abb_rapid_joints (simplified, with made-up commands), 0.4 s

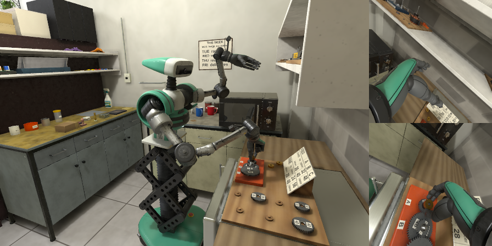R joints 51 21 -37 88 66 -84 -38, 522 -39 923, 0 -1 -100, 22 98 -1, 29, tips 15 25 124, 24 69 125, 6 69 126, -10 40 66, -22 39 59. L joints 93 50 -28 121 53 -107 120, 470 210 1399, 73 -55 -41, -59 -81 4, 96, tips 15 12 123, 21 -106 124, 4 -106 125, -13 -107 122, -28 -104 102. Torso joints 273. Base. Camera 592 -1080 1409, -39 88 -28, 92 40 -3
T_ROB_R: MoveAbsJ [50.7,21.3,-37.2,87.7,66.4,-84.1,-37.7], v10, fine, tool0;
T_ROB_R: g_MoveTo 28.8;
T_ROB_R: Set_thumb [15.0,24.9,124.3];
T_ROB_R: Set_index [23.7,68.7,125.1];
T_ROB_R: Set_middle [6.2,68.7,125.5];
T_ROB_R: Set_ring [-9.6,40.2,65.6];
T_ROB_R: Set_little [-21.6,38.7,59.4];
T_ROB_L: MoveAbsJ [92.5,49.9,-27.6,121.4,52.5,-107.0,119.7], v10, fine, tool0;
T_ROB_L: g_MoveTo 96.0;
T_ROB_L: Set_thumb [15.0,12.0,123.1];
T_ROB_L: Set_index [21.1,-105.7,124.2];
T_ROB_L: Set_middle [4.0,-106.2,125.3];
T_ROB_L: Set_ring [-12.6,-106.9,121.6];
T_ROB_L: Set_little [-28.2,-104.4,102.2];
Set_torso [272.7];
Set_base [0.0,0.0,0.0];

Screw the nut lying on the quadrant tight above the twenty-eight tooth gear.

T_ROB_R: MoveAbsJ [51.1,21.1,-37.2,86.4,67.9,-84.6,-40.9], v20, fine, tool0;
T_ROB_R: g_MoveTo 21.3;
T_ROB_R: Set_thumb [15.3,28.8,123.6];
T_ROB_R: Set_index [23.7,61.9,125.2];
T_ROB_R: Set_middle [6.3,62.2,124.6];
T_ROB_R: Set_ring [-9.7,40.1,65.4];
T_ROB_R: Set_little [-21.5,39.2,59.2];
T_ROB_L: MoveAbsJ [92.6,49.8,-27.6,121.4,52.5,-107.0,119.7], v10, fine, tool0;
